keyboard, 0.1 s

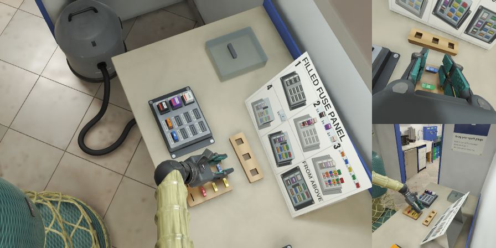R 142 1239 313, 69 66 29, 39 0 -92, 36. Camera 1297, 2 94 34, 100 -2 0

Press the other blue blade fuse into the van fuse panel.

> f1 w1 x36
